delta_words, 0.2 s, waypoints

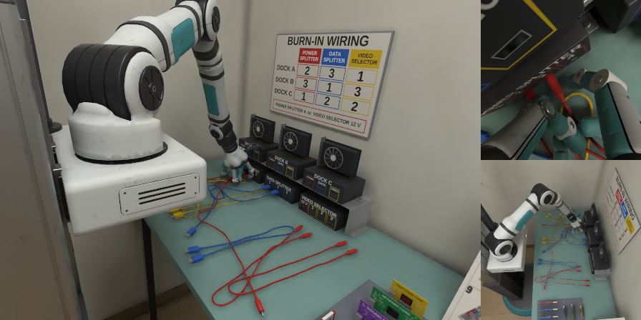R 43 480 1060, 40 87 28, -71 49 -50, 39, tips 0 28 100, 23 -8 146, 16 22 108, -16 22 108, -23 -7 147. Base. Camera 1305, 2 36 93, 100 -6 0

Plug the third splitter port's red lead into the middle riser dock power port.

R left 7 up 10 near 5 close 1t500500501i500500500m500500500r500500500l499500499 B500500500
